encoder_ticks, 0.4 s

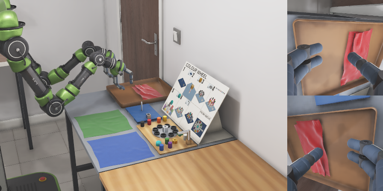R joints -15 18 112 -15 -66 -167, 666 -107 121, 42 0 -91, -91 1 -42, 39, tips 0 -29 145, 12 28 147, -12 27 147. L joints -17 19 110 -16 -67 -166, 667 90 121, 41 0 -91, 91 0 41, 40, tips 0 29 145, 12 -28 146, -12 -28 146. Torso joints 507. Base. Camera 9 -2105 972, 33 86 -40, 93 -36 -2
1878,2255,3318,1878,1293,150,39,0,-29,145,12,28,147,-12,27,147,1856,2267,3304,1864,1285,158,40,0,29,145,12,-28,146,-12,-28,146,507,0,0,2048

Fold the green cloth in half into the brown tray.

1859,2234,3386,1868,1184,158,39,0,-28,145,12,28,146,-12,27,147,1845,2241,3374,1863,1183,160,40,0,29,145,12,-28,146,-12,-29,146,507,0,0,2048
